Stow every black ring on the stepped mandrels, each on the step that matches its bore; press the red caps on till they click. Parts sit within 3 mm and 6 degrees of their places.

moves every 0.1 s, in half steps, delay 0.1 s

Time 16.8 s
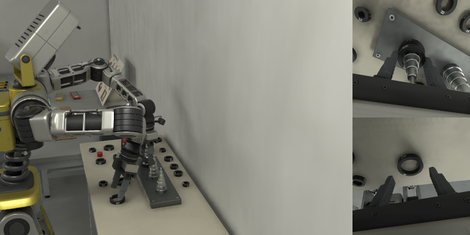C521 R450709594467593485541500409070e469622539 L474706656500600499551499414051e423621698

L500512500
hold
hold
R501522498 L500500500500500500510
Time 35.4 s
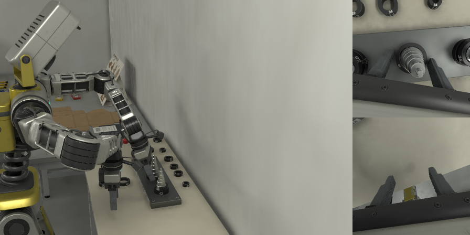C521 R453703564500600500506500400068e443626496 L482710629536593499496500400069e429631687

L499408512500496503500
L497408530498492506500
L494420555498488509500
L492444578497484510495
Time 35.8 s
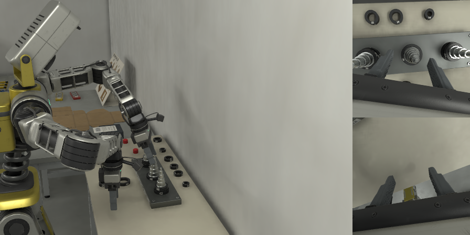C521 R452703564500600500506500400068e443626496 L482692632534594499500499400069e427621692

L490468594498482513500
L488488603498482513495e461492556
L489502606498482513500e461500553
L489514606496480515500e461508549
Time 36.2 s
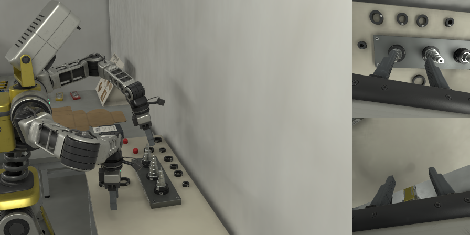C521 R453703564500600500506500400068e443626496 L480683651526597501512498401059e419617704

L490524604496478515500e463514543
L489530602496478515500
L489536599499480514500
L489542596498480513500
